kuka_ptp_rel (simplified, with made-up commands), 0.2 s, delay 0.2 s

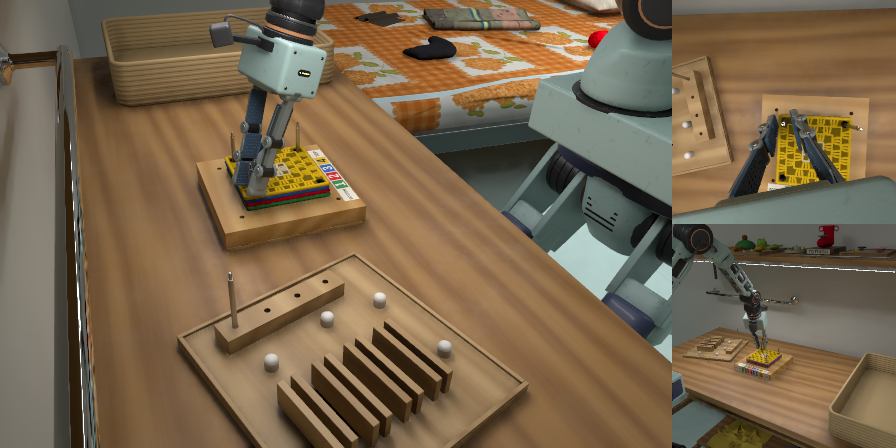R joints 43 34 29 111 -12 22 -22, 554 -137 81, 34 7 -94, 21 -98 0, 24. Torso joints 311. Camera 763 489 459, -39 -72 -57, -89 46 3

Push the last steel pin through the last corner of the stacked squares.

PTP_REL {A1 0.10, A2 -3.38, A3 1.61, A4 -0.53, A5 1.65, A6 3.16, A7 0.46}
